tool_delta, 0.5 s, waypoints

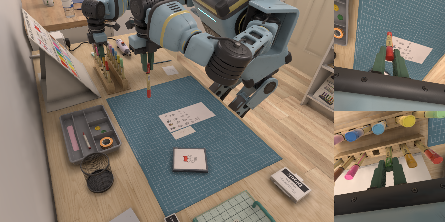R -295 507 976, -1 100 -1, 45 0 -89, 15. L -65 424 738, 0 100 0, 85 0 53, 15. Base. Camera 652, 1 65 76, 100 -1 0

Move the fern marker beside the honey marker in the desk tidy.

R500500500500500500515 L500500500500500500485 B500500500
